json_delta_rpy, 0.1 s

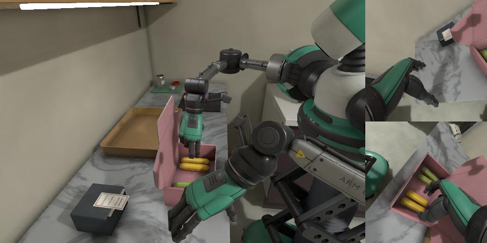R 468 -95 108, -1 -34 -94, 25 91 -33, 55, tips 15 12 125, 24 82 125, 6 82 125, -10 41 63, -21 39 59. L 485 259 183, 1 0 -100, -100 -5 -1, 96, tips 15 12 123, 21 -106 124, 4 -106 125, -13 -107 122, -28 -104 102. Base. Camera 523 535 564, -2 -88 -48, -100 5 -5

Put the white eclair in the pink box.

{"right": {"position": {"x": -7.7, "y": -26.4, "z": 1.4}, "rotation": {"roll": 0.5, "pitch": -0.7, "yaw": -2.8}}}
